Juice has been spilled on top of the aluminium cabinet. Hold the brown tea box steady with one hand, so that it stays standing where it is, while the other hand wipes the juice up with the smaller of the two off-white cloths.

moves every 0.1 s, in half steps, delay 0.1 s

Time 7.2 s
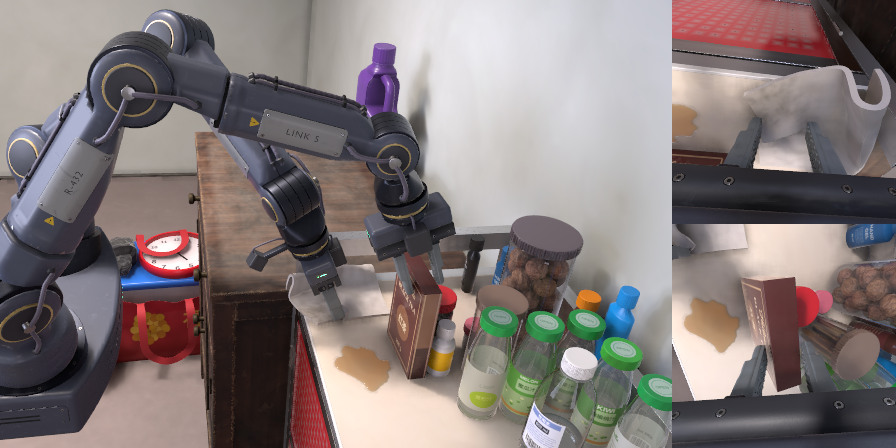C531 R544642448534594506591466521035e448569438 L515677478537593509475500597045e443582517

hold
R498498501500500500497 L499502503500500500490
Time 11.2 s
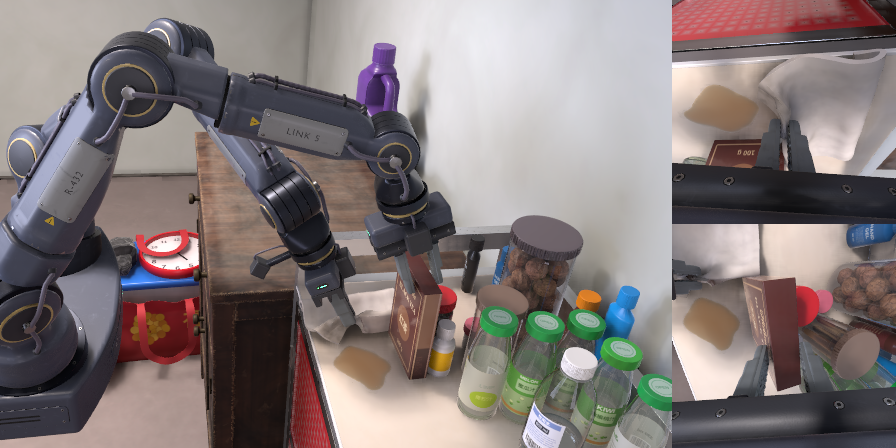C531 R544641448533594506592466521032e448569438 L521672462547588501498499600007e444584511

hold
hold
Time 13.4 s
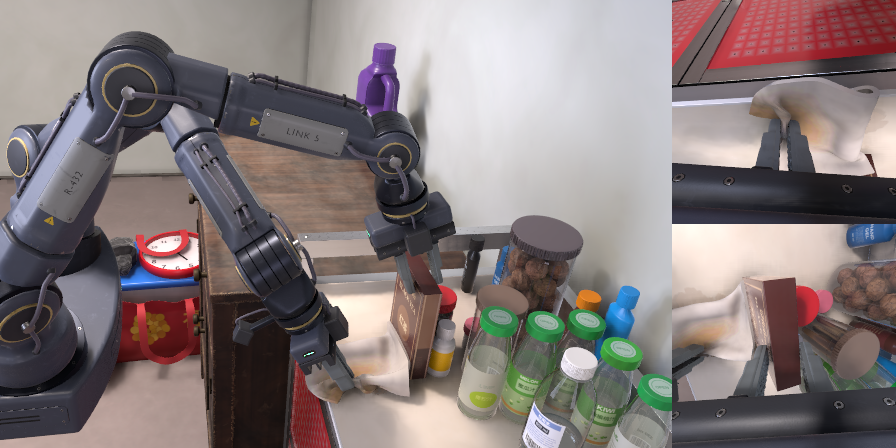C531 R544641448533594506592466522032e448569438 L519676437552586499500500600007e444593493

L486504578
R498500501501500497497 L500504577502498506500
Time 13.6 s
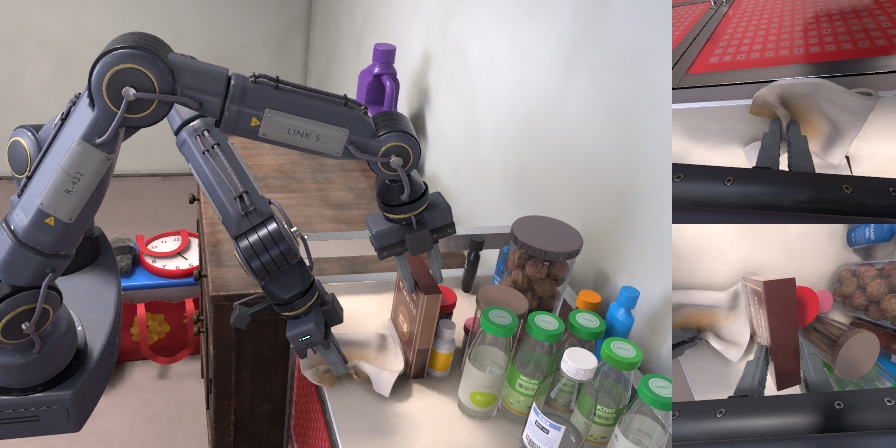C531 R544641448533594506592466522032e448569438 L517676444550586499500501600007e444589498

R498500501501500497497 L517504568502498506500
R498500501500500500500 L536504551
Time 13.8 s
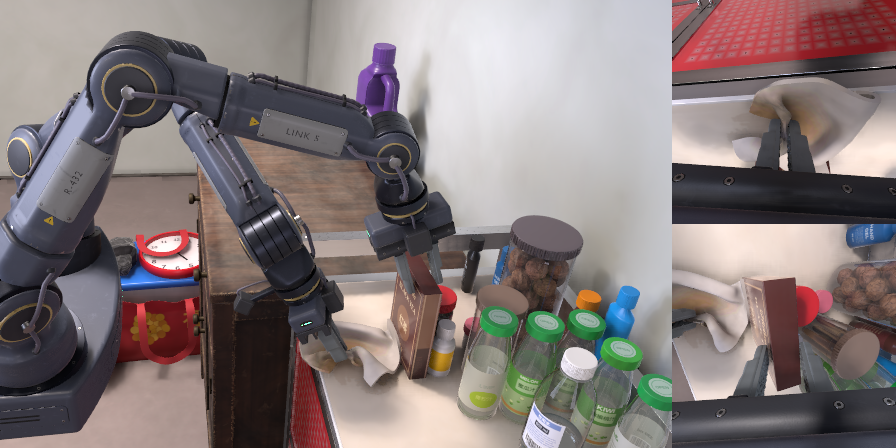C531 R544641448534594506591466521032e448569438 L519676451549587500500500600007e445588503

L550504531
L556504501
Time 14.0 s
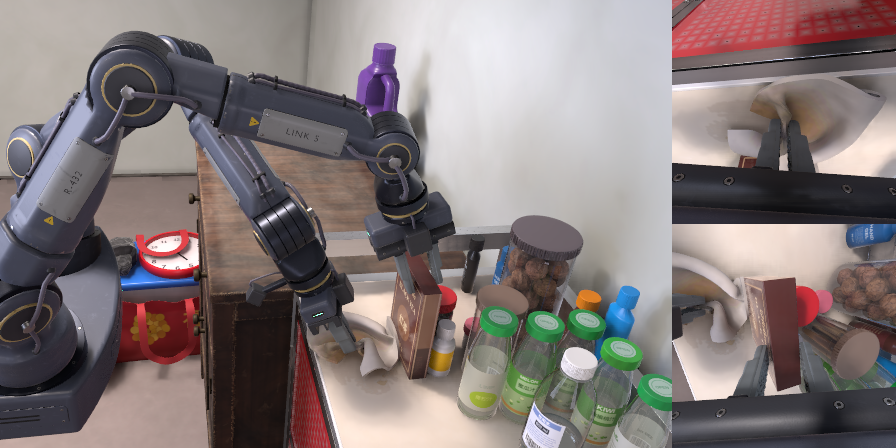C531 R544641448534594506592466521032e448569438 L524676454548588500500500600007e447590505

L551502475499500498500
L540502451501502496500
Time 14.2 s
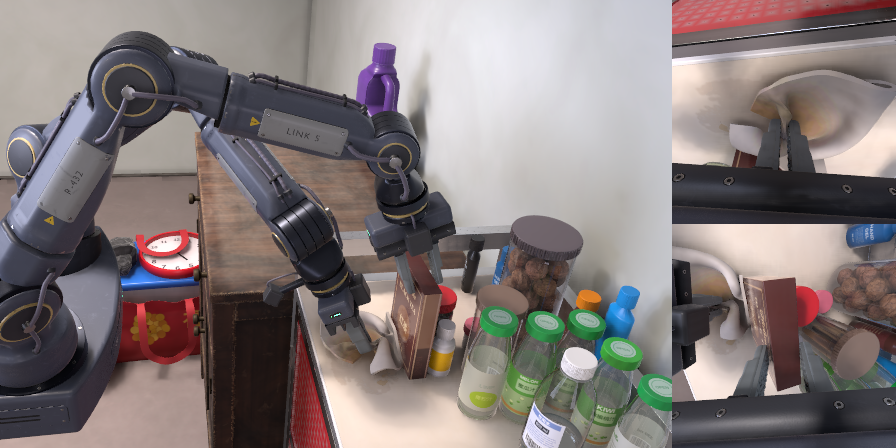C531 R544641448533594506592466521032e448569438 L530676452548588500499500600007e450595502

L530502438500502494500
L521502429
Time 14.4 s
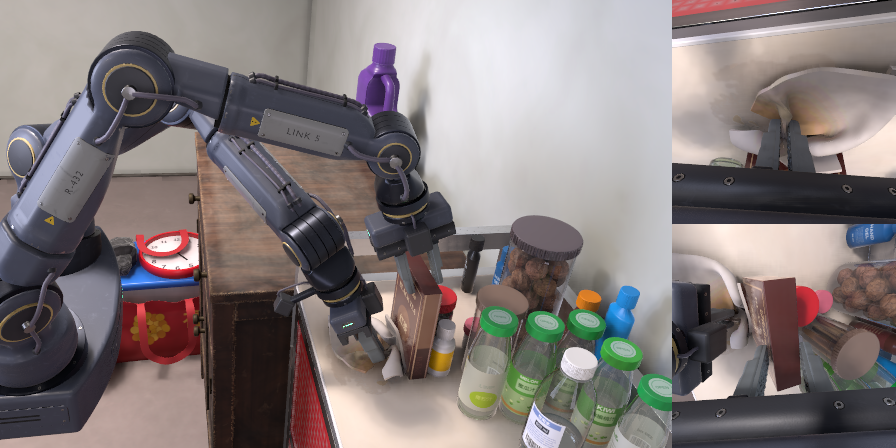C531 R544641448533594506592466521032e448569438 L533676445550587500500500600007e451600497

L516502428500500494500
L505502428
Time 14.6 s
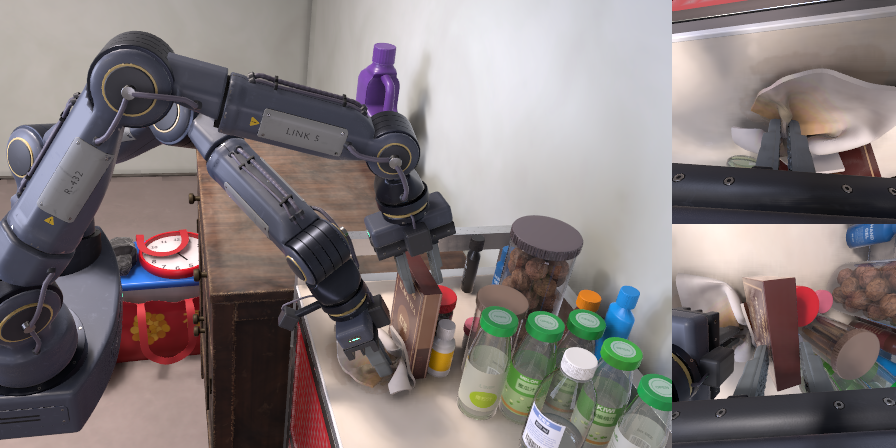C531 R544641448534594506592466521032e448569438 L535676437551586500499500600007e451606490

L490502438498502494500
L471502455499502496500
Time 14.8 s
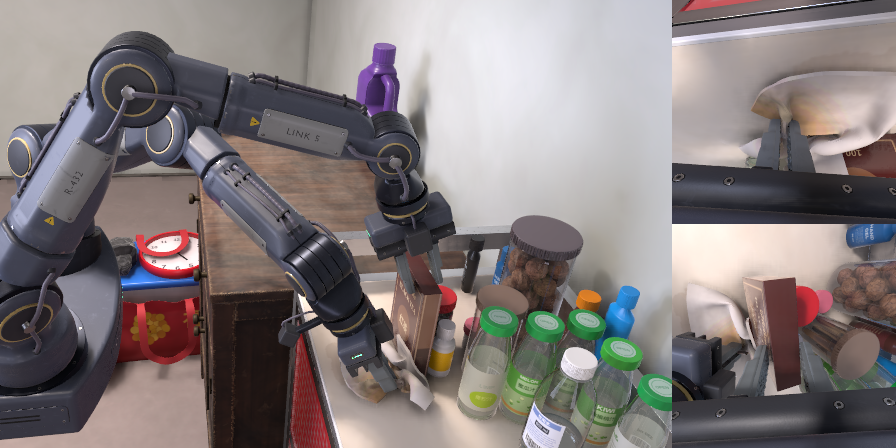C531 R544641448533594506592466521032e448569438 L535676430553585500500500600007e450609485

L457502482e490480497
L454504515501500502500
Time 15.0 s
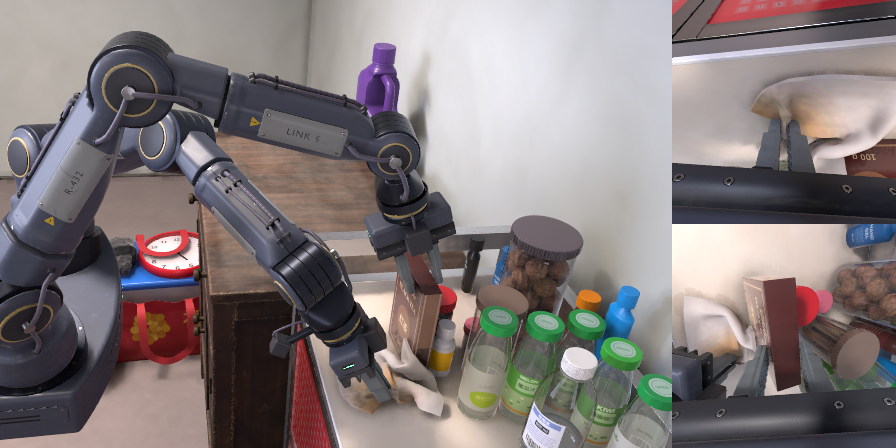C531 R544641448534594506592466521032e448569438 L531676428554584500500500600007e448607484

R499500503 L463504545499500504500
L472504568500500506500
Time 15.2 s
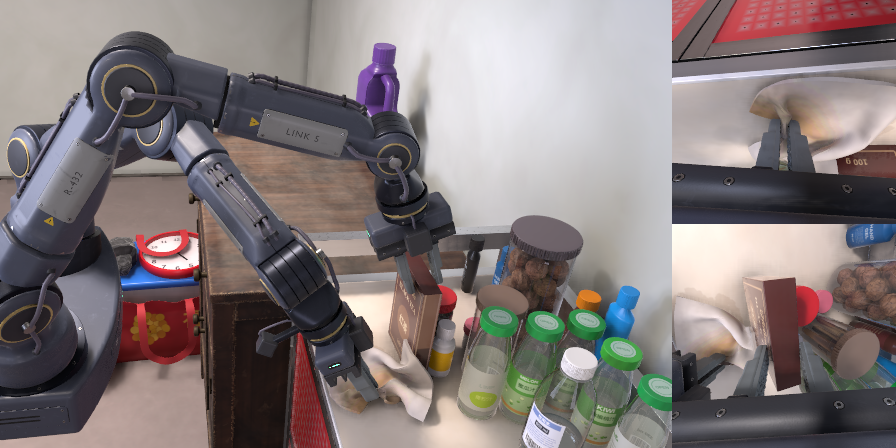C531 R544641448534594506592466521032e448569438 L527676431553585500500500600007e447601488

L477504577500500506500
L479504582500500506500
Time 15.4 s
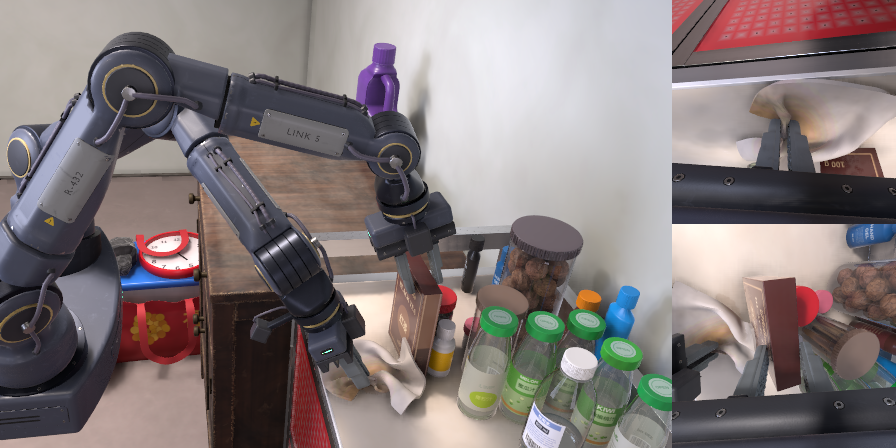C531 R544641448533594506592466521032e448569438 L525676438551586499500501600007e447596494

R498500501 L481500582502500506500
L485492582502500506500
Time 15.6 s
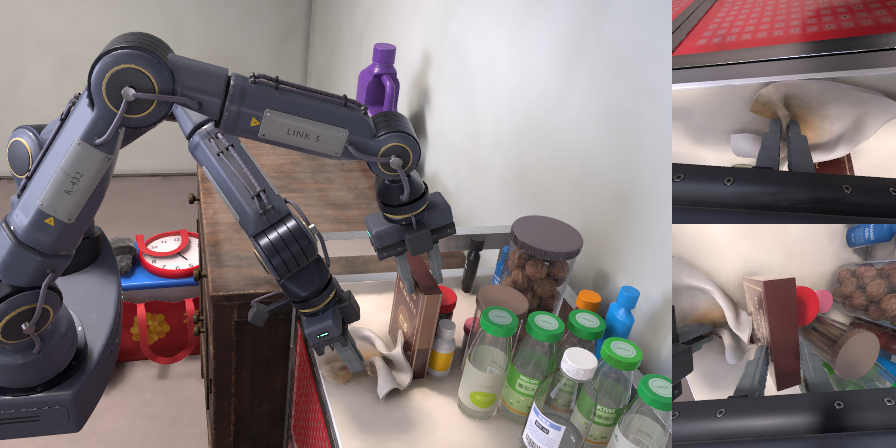C531 R544641448533594506592466521032e448569438 L523676447550587500500500600007e446591500

L488482577502500506500
L488468577501498504500
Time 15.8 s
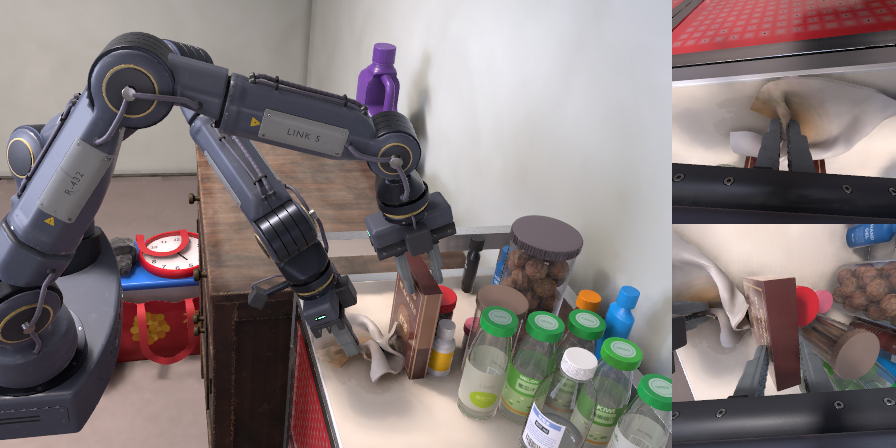C531 R544641448533594506592466522032e448569438 L522675455548588500500500600007e445588506

L488456577499496504500
L484448578499494504500
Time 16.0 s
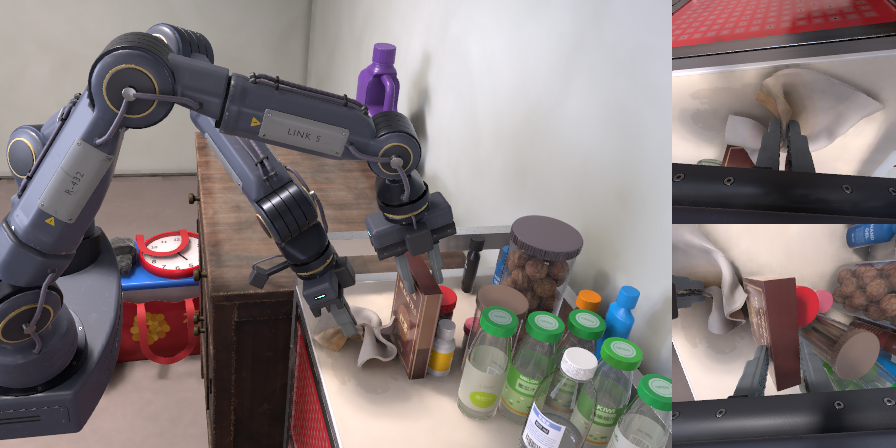C531 R544641448533594506592466521032e448569438 L521670463547588501499500600007e443583512

L482446579499490504500e474464563
L480446580501490504500e473468561
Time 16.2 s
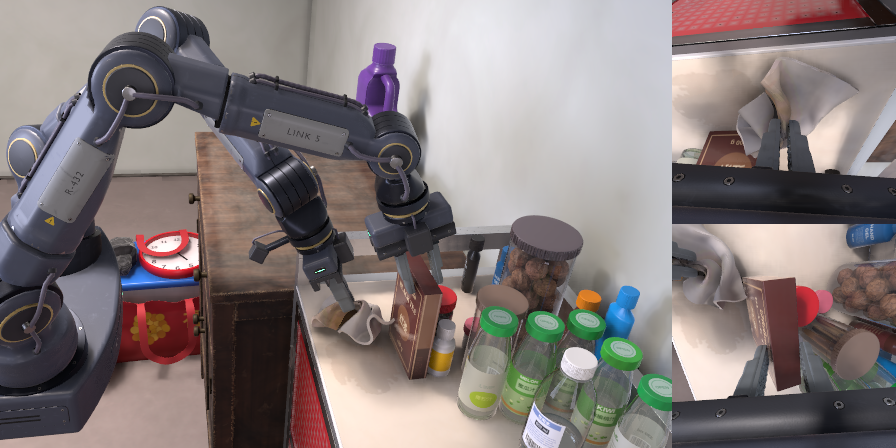C531 R544641448533594506592466522032e448569438 L519665471546589502495500600007e440579519

L481448577499490504500
L485462557499492503500
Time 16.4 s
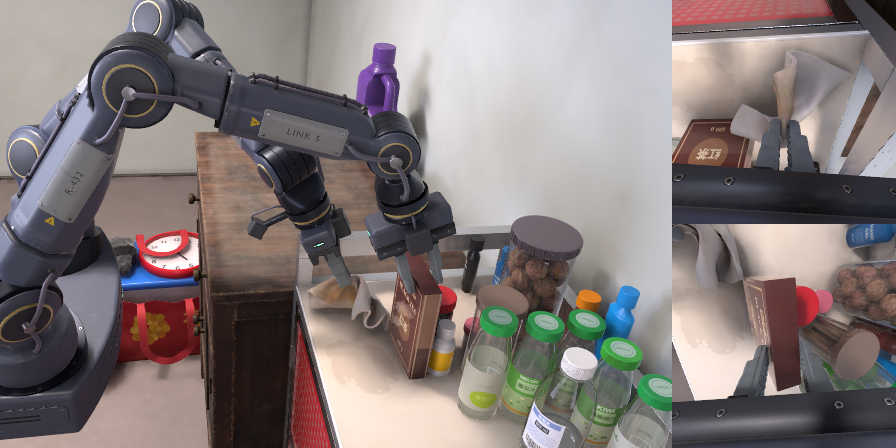C531 R544641448533594506592466522032e448569438 L517659480545589503492500600007e437575525

L490476536501494502500
L494488517
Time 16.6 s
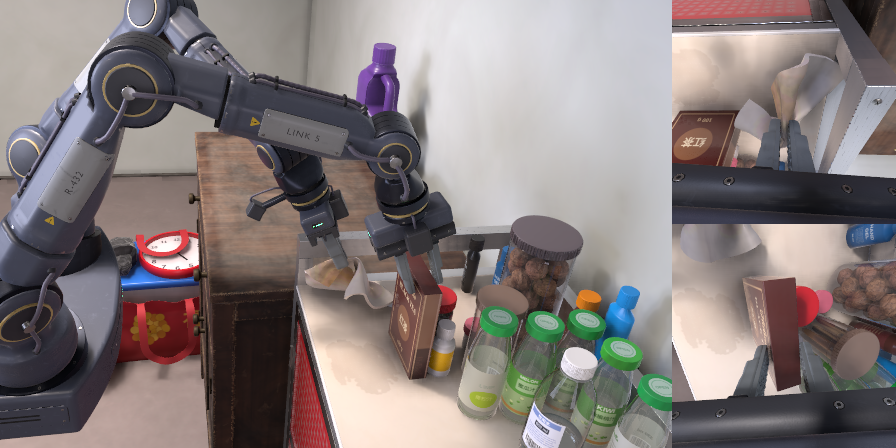C531 R544641448533594506592466522032e448569438 L516656484544590504490500599007e435574528

hold
L498498501
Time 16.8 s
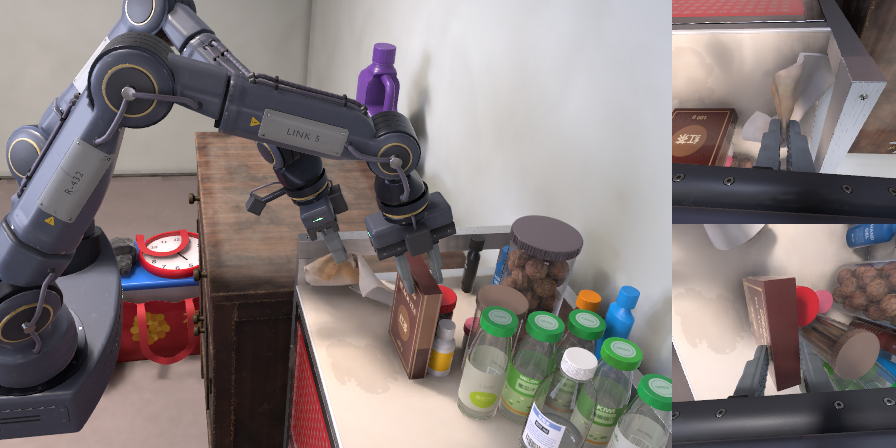C531 R544641448533594506592466521032e448569438 L516656484544590505489500599007e434573528

hold
hold
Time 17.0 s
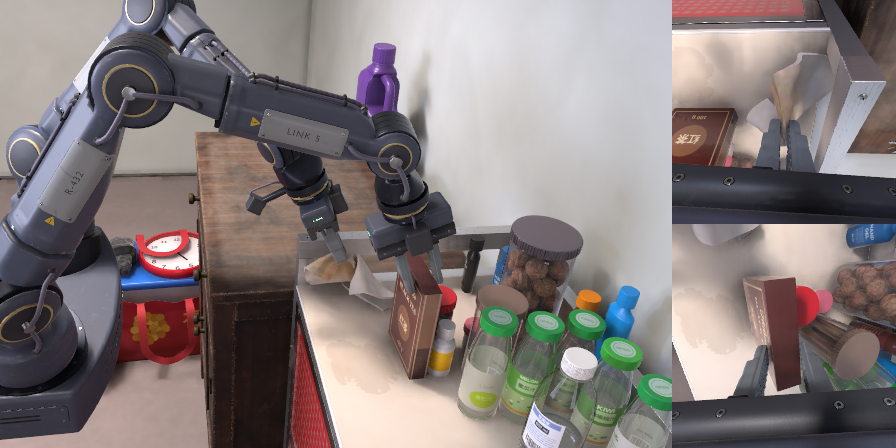C531 R544641448533594506592466521032e448569438 L516656484544590505489500599007e434573528

hold
hold
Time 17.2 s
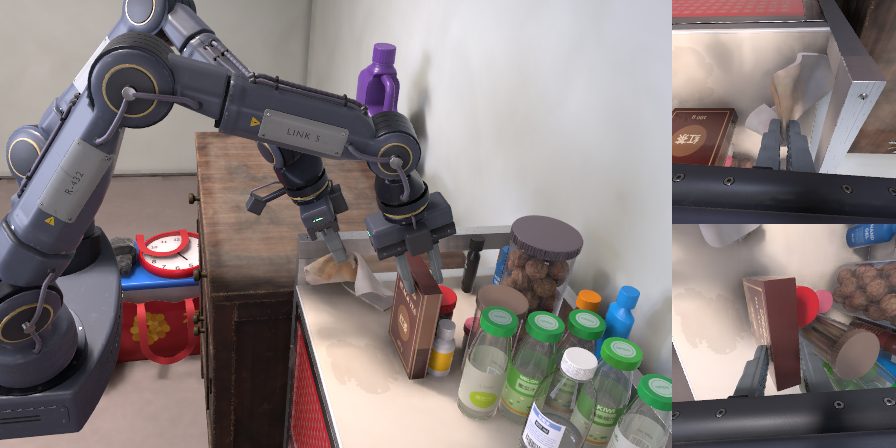C531 R544641448533594506592466521032e448569438 L516656484544590505489500599007e434573528

hold
hold
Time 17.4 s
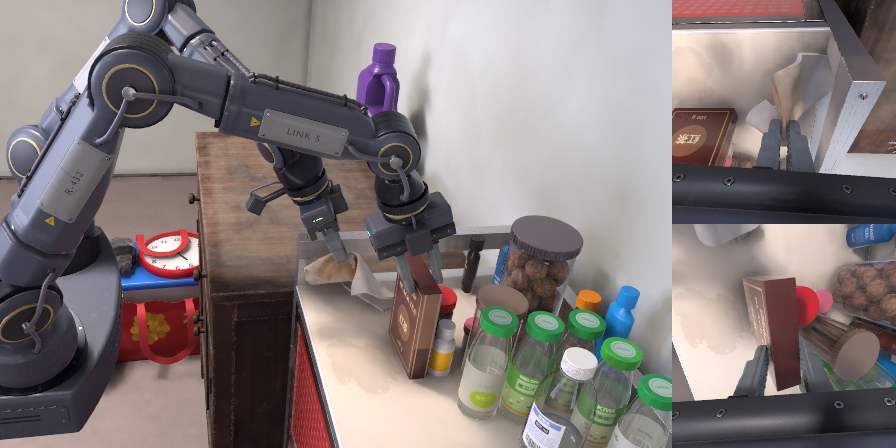C531 R544641448533594506592466521032e448569438 L516656484544590505489500599007e434573528

hold
hold
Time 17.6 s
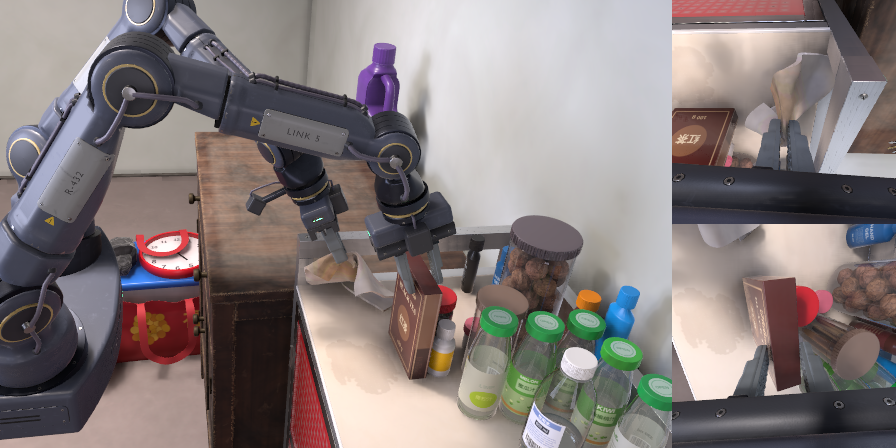C531 R544641448533594506592466521032e448569438 L516656484544590505489500599007e434573528

hold
hold
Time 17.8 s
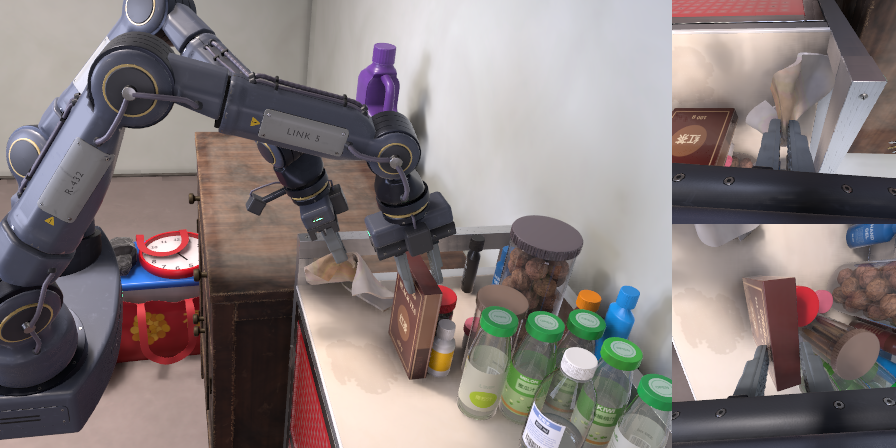C531 R544641448533594506592466521032e448569438 L516656484544590505489500599007e434573528

hold
hold
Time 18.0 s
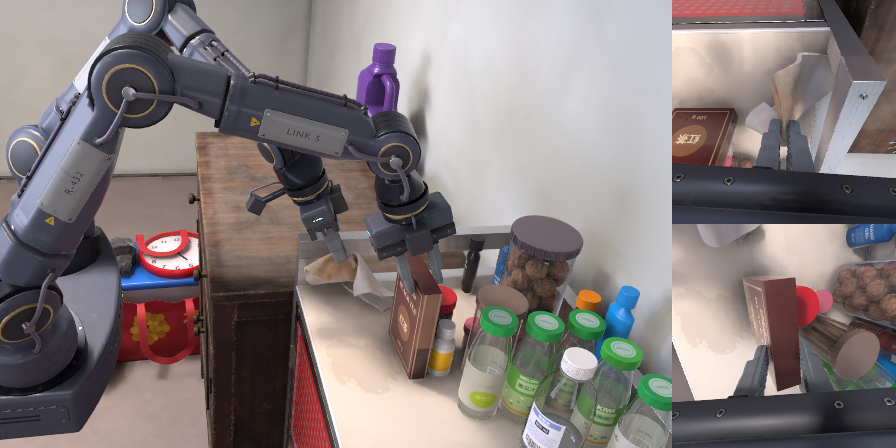C531 R544641448533594506592466521032e448569438 L516656484544590505489500599007e434573528

hold
hold
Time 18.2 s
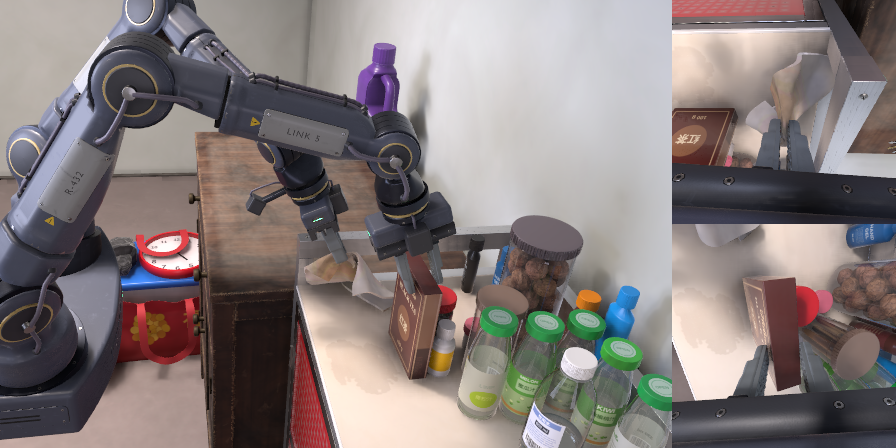C531 R544641448533594506592466521032e448569438 L516656484544590505489500599007e434573528

hold
hold
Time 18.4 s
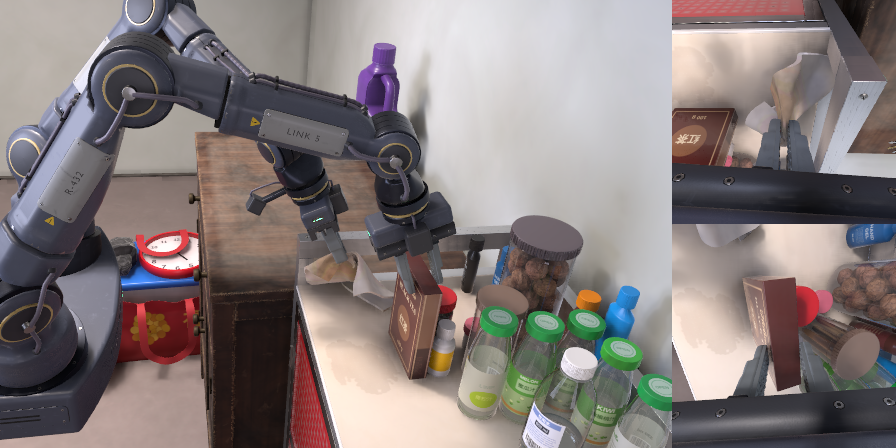C531 R544641448533594506592466521032e448569438 L516656484544590505489500599007e434573528

hold
hold
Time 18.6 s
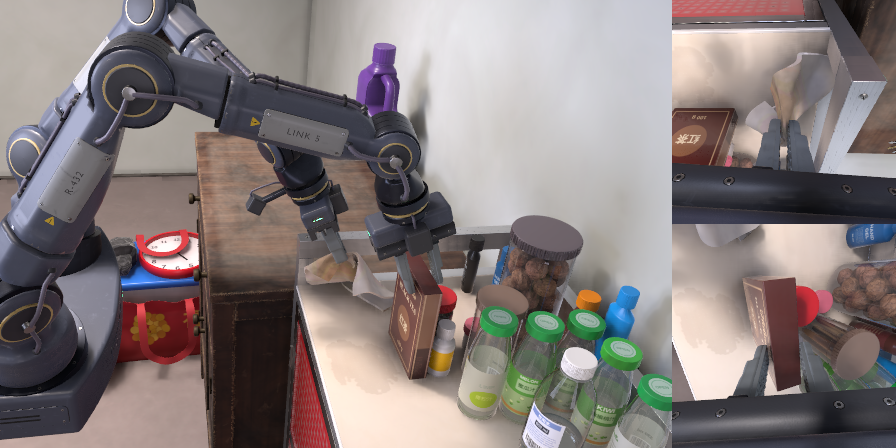C531 R544641448533594506592466521032e448569438 L516656484544590505489500599007e434573528

hold
L497506499500498500500
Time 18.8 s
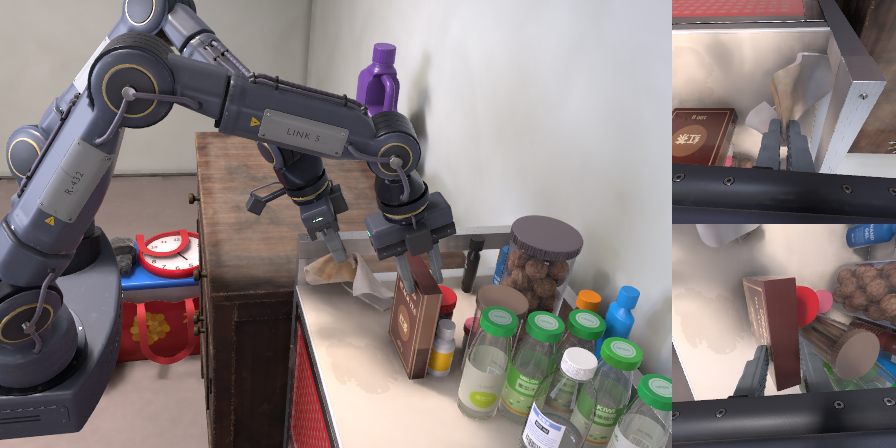C531 R544641448533594506592466521032e448569438 L516656484544590505489500599007e434573528

L498514494501496502500
L498526490499494504500
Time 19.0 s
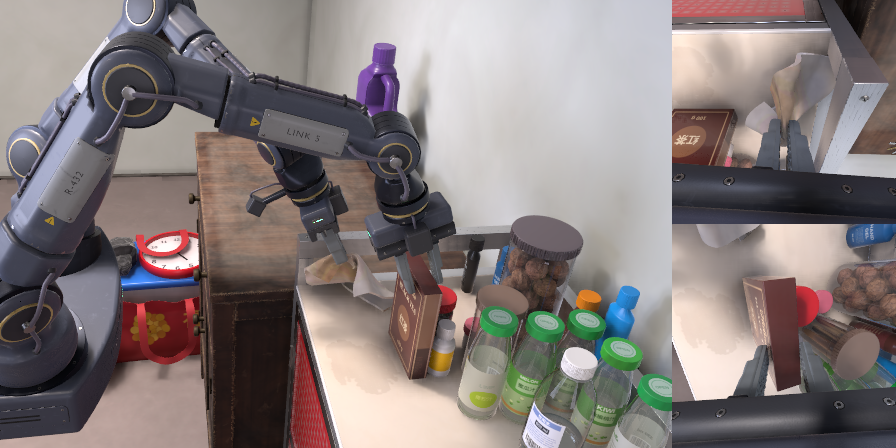C531 R544641448533594506592466521032e448569438 L516657484543590506488500599007e435574527

L499536485499492504500
L498544484499490504500
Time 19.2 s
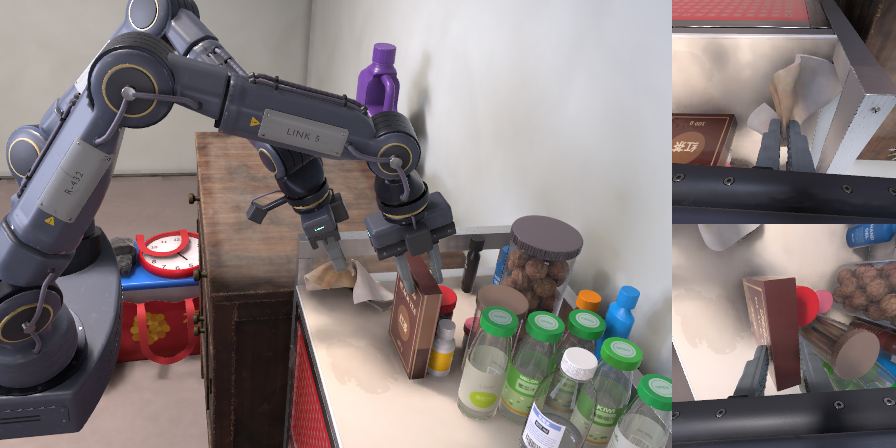C531 R544641448533594506592466521032e448569438 L516661482541591506485500599007e437576525

L500546483499488504500
L500546483498488505500
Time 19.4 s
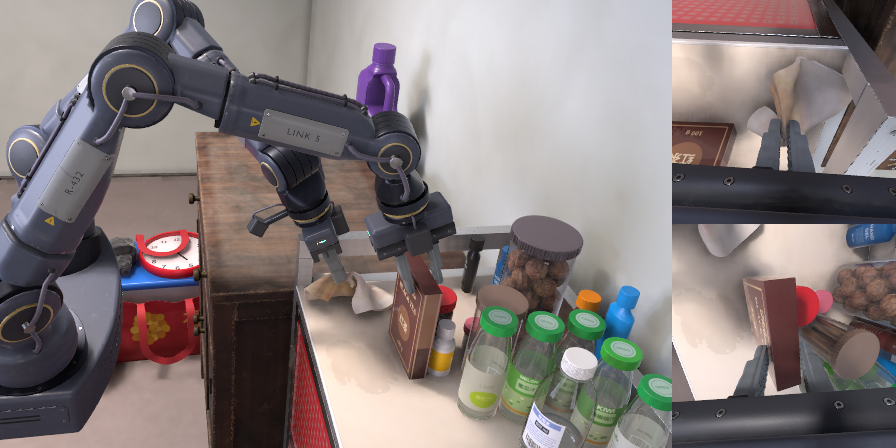C531 R544641448533594506592466521032e448569438 L516667480539592508481499598007e440578522

R496500501499500498530 L498540484497490503500
L498530490499492503500
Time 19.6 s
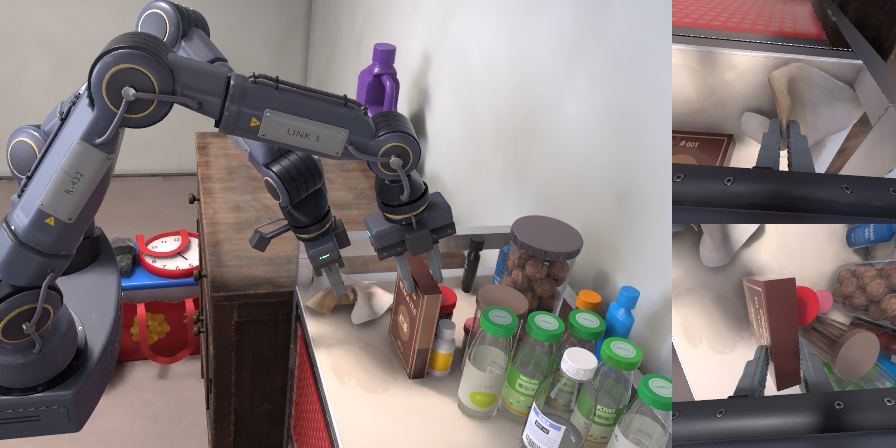C531 R544641448534594506592466521032e448569438 L516671479537592508477500597007e442580519

L498518494501496502539
R499500503500500500500 L499506498
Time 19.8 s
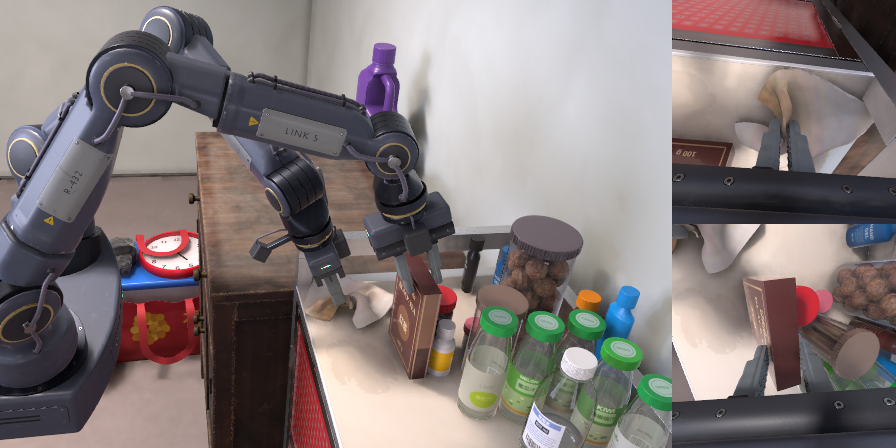C531 R544642448534594506591466521044e448568438 L516673478536593509476500597007e443582518

L497500499
R498496501
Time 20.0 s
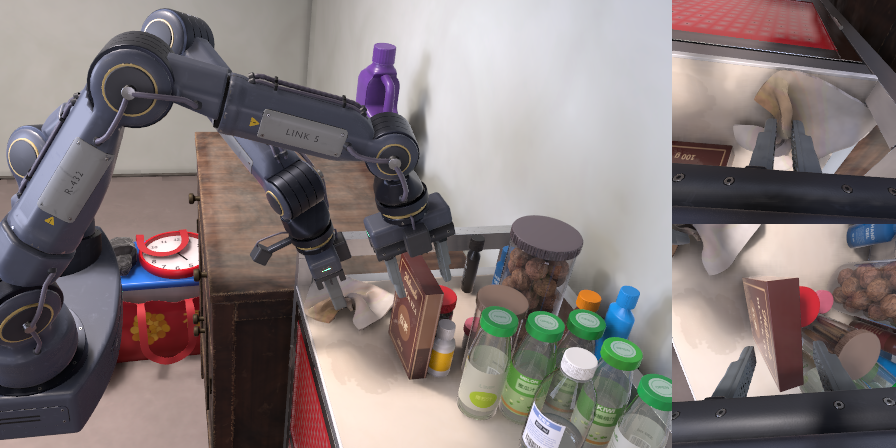C531 R544642449534594506591466521062e448569438 L516674478536593509475500597029e443582518

hold
hold
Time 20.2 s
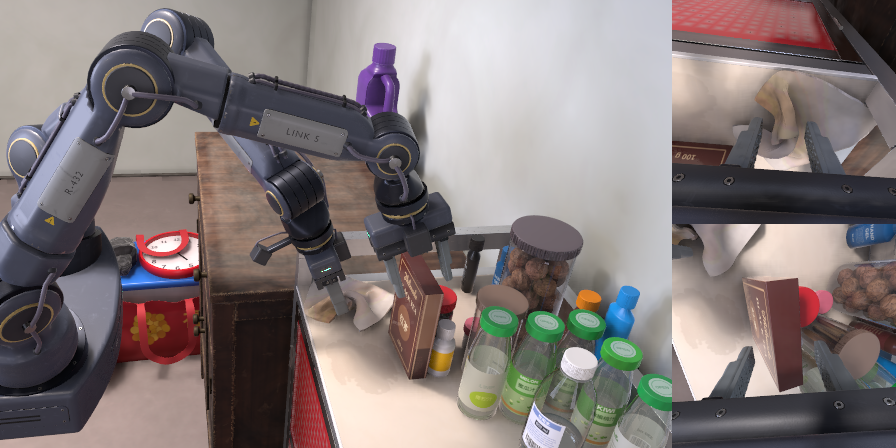C531 R544642448534594506591466521062e448569438 L516674478536593509476500597046e443582518

hold
hold
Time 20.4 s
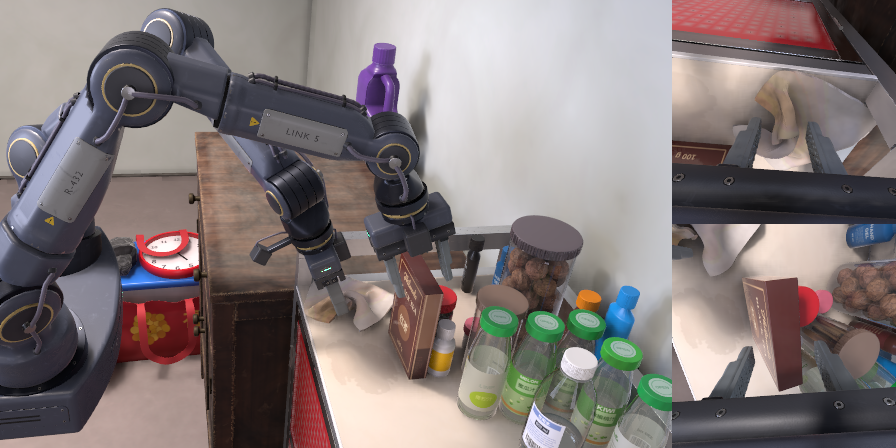C531 R544642448534594506591466521062e448569438 L516674478536593509476500597046e443582518

R496492501 L494490500
R492484501 L491478499
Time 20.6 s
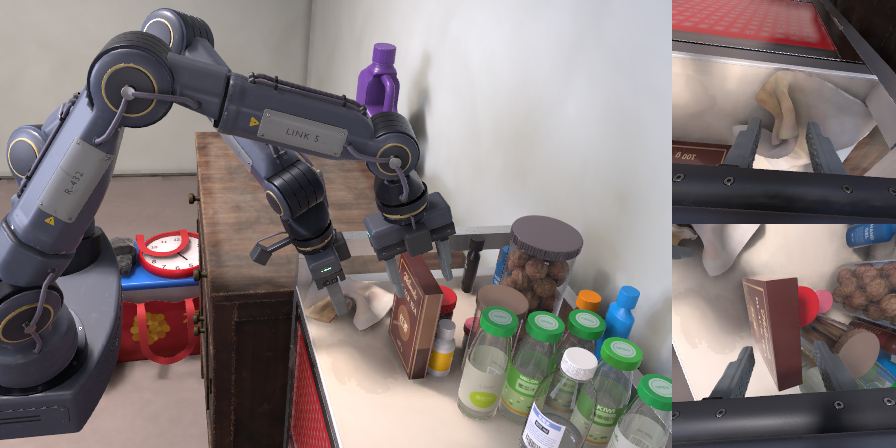C531 R544641448534594506591466521062e448568438 L516673478536593509476500597046e443581518

R487472498 L484462497
R482462498 L477448496500500500503
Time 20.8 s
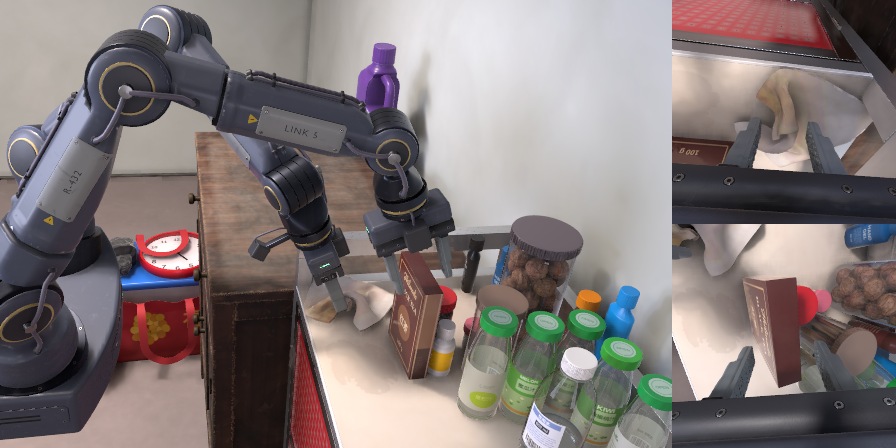C531 R543639448534594506591466521062e446568437 L515670477536593509476500597046e441580518

R475456494 L466436495
R461458487500500500503 L458430496500500500508
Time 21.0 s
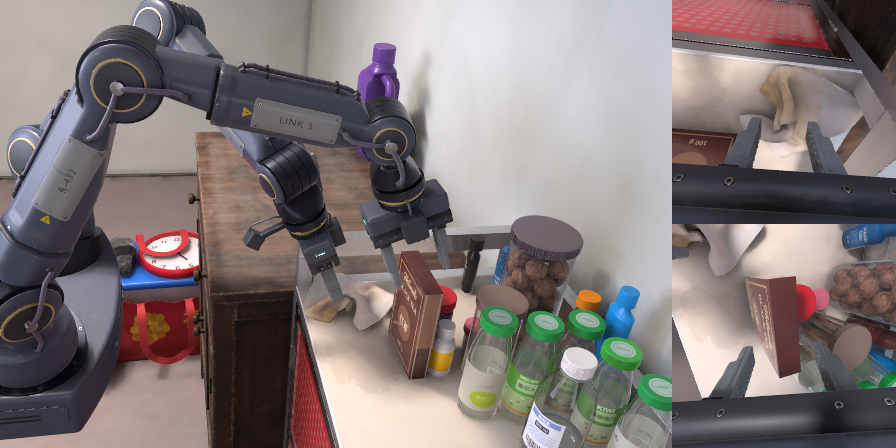C531 R541634448534594506591466521062e444566436 L512663477536593509476500597046e437576519

R446466475 L446428498
R434474465500500500507 L436432500500500500517
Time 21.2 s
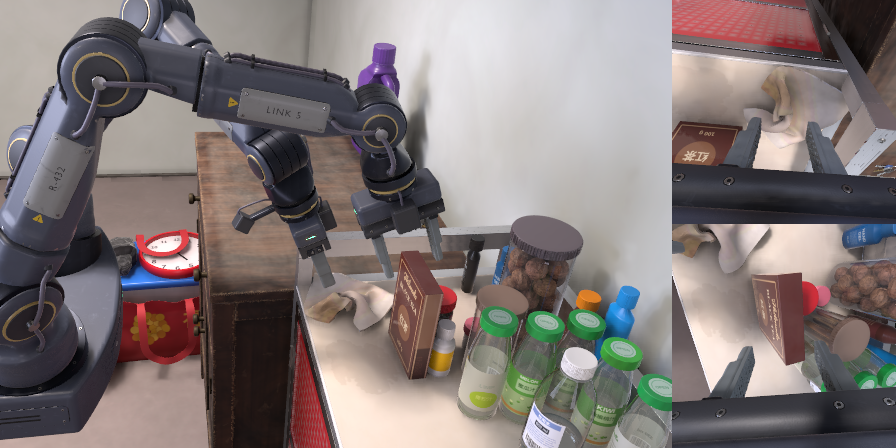C531 R536631445534594506591465521062e438563432 L506655476537593509476500597046e432572521

R423484458 L427440503e449466529
R417490454 L423444505501498502523
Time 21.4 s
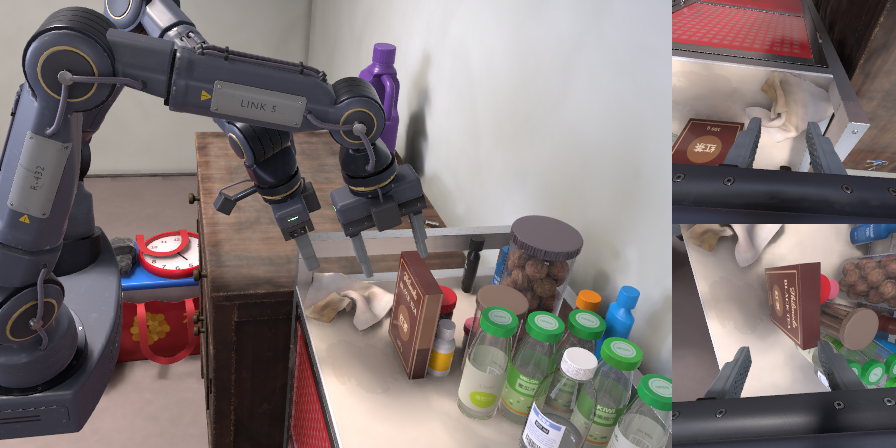C531 R528629440534594506591465521069e431560426 L499649476537593509476500597047e426568524

R422492456 L427448505
R433494463501500502503 L437456504500500500510
